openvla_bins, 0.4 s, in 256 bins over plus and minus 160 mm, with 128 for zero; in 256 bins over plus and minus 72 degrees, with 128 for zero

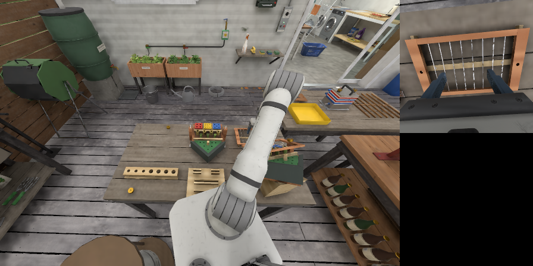R 390 -4 949, 0 65 76, 100 2 -1, 83. Base. Head -17 50. Camera 789, 0 -65 -76

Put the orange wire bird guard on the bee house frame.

131 130 131 128 128 128 193 128 128 128 128 128
